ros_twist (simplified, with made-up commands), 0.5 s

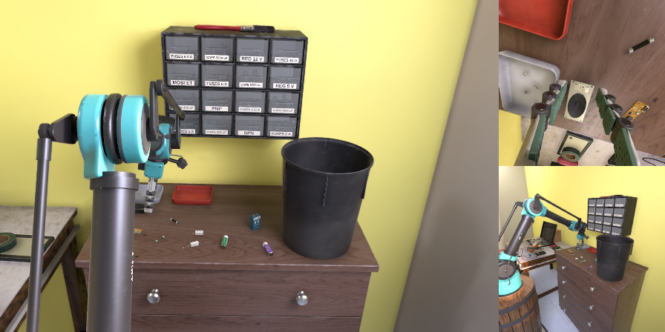R 939 -46 40, 10 18 -98, -99 6 -9, 49. Camera -183 -174 680, 90 -14 -42, -14 -99 4

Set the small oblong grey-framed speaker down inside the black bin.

twist: {linear: {x: 0.003, y: 0.001, z: -0.019}, angular: {x: 0.00, y: 0.00, z: 0.00}}
gripper: {position: 0.009}
